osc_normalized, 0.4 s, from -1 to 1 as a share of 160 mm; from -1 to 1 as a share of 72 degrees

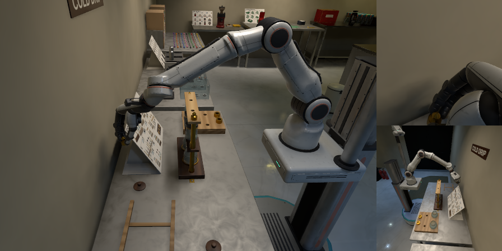R 818 21 279, 19 17 -97, 67 -74 1, 15, tips 22 47 177, 33 81 177, 9 85 179, -15 61 80, -31 59 72. Base. Camera 622 829 840, -7 -85 -53, -100 6 3

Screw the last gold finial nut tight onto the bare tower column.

[-0.331, -0.234, 0.262, -0.003, -0.003, 0.153, 1.00, -0.010, -0.002, 0.002, 0.001, 0.011, 0.003, 0.000, 0.000, 0.000, 0.000, 0.000, 0.000, 0.000, 0.000, 0.000, 0.000, 0.000, 0.000]
